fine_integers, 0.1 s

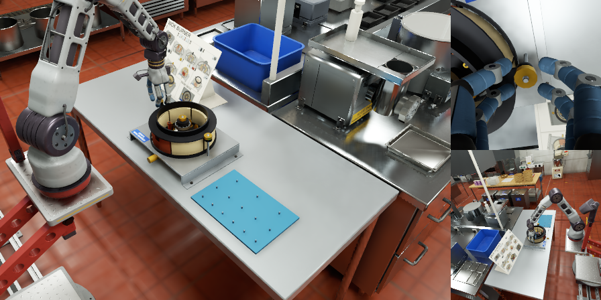R 739 143 148, 0 0 -100, 19 98 0, 30, tips 19 -23 147, 18 23 147, -18 23 146, -18 -23 147. Base. Camera 31 -988 1012, 52 55 -65, 74 -67 3
73865,14271,14770,-2951,-31246,18,3049,1851,-2346,14670,1842,2303,14664,-1842,2315,14628,-1842,-2337,14670,0,0,0

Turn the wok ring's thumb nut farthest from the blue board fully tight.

73864,14124,14771,-4766,-30953,-74,2107,1851,-1830,14670,1842,1793,14664,-1842,1915,14628,-1842,-1833,14670,-1,-2,-1
